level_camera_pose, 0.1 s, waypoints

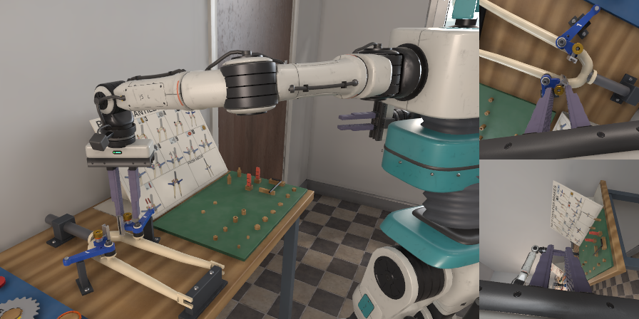R 338 315 1124, -97 0 -23, 0 100 0, 22. L -246 411 707, 0 100 0, -100 0 -3, 24. Base. Camera 513, 0 37 93, 100 -1 0
R584579531403500477500600500022 L439603427500600500400500497024 B500500500

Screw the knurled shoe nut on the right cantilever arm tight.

R584579531403500477500600501022 L438603427500600500400500497000
